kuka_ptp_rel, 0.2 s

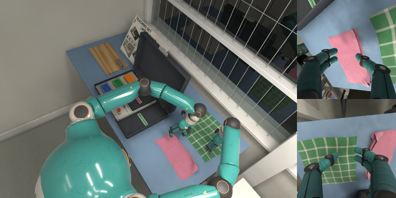R joints 109 48 -72 64 94 -94 -137, 622 -169 98, -5 0 -100, -100 4 5, 38, tips 0 -28 145, 12 27 146, -12 27 147. L joints 118 29 -84 65 -68 98 35, 499 0 84, -32 9 -94, 84 -43 -32, 44, tips 0 31 145, 12 -30 147, -12 -30 146. Torso joints 400. Base. Camera 5 -327 1129, 38 47 -80, 84 -54 7

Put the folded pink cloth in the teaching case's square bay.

R: PTP_REL {A1 0.26, A2 -0.45, A3 0.00, A4 -0.77, A5 -1.02, A6 0.86, A7 -0.17}
R: GRIP(38.2)
L: PTP_REL {A1 0.49, A2 0.11, A3 0.67, A4 3.38, A5 -1.77, A6 -1.14, A7 -4.48}
L: GRIP(44.3)
